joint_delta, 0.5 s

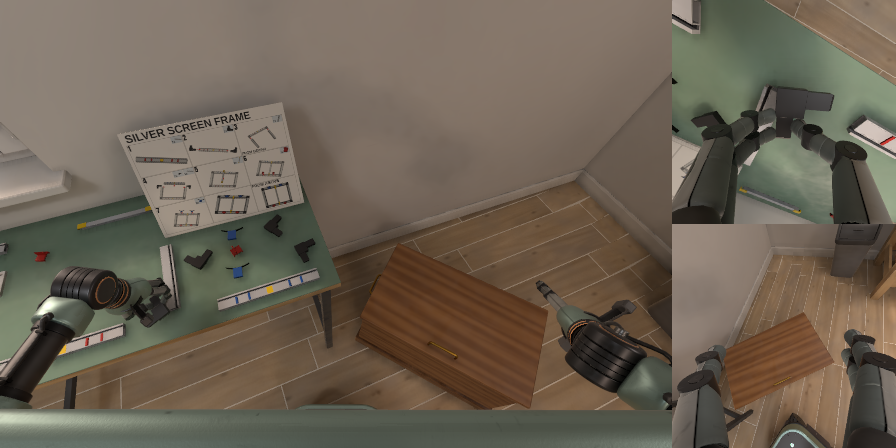R joints -47 60 126 -7 -64 -162, 336 -484 153, 50 -46 -73, -77 -63 -13, 126, tips 0 -75 146, 12 74 147, -12 74 147. L joints -16 40 98 35 -66 -39, 398 441 53, 25 3 -97, -68 71 -15, 15, tips 0 16 145, 12 -16 146, -12 -16 146. Torso joints 871. Base. Head 0 56. Camera 122 0 801, 56 0 -83, 0 -100 0

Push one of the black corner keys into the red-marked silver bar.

R499501500500500501500 L572505386560404206486t500493497i500506498m500505498 B500500500
